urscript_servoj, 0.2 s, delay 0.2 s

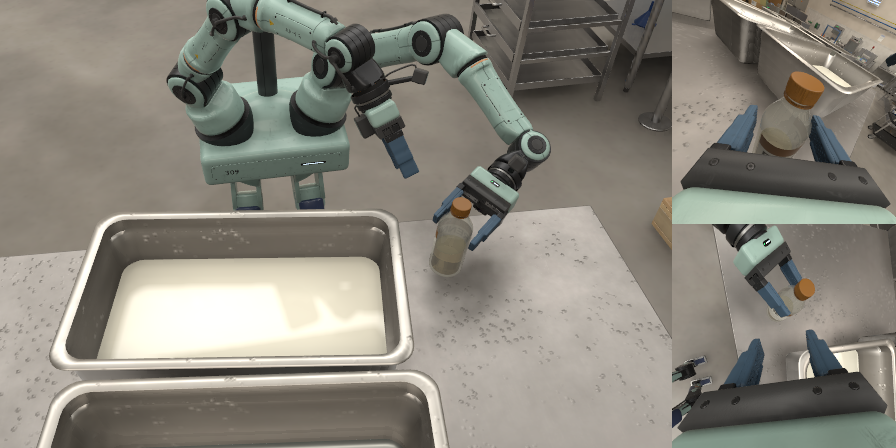R joints -56 44 -22 56 -1 56 124, 465 202 209, 41 38 -83, 90 -4 43, 60. L joints 22 36 -9 69 71 75 74, 544 288 109, 55 -79 -26, -77 -61 20, 72. Torso joints 308. Camera 1297 -69 912, -70 12 -70, 17 98 0
servoj([-0.9698, 0.7681, -0.3871, 0.9756, -0.0227, 0.9711, 2.1602]) # right
rq_move(92) # right
servoj([0.3851, 0.6338, -0.1608, 1.1986, 1.2388, 1.3076, 1.2994]) # left
rq_move(60) # left
set_torso([0.308])

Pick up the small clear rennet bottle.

servoj([-0.9695, 0.7687, -0.3871, 0.9738, -0.0226, 0.9724, 2.1600]) # right
servoj([0.3854, 0.6369, -0.1602, 1.2022, 1.2401, 1.3067, 1.2999]) # left
rq_move(21) # left
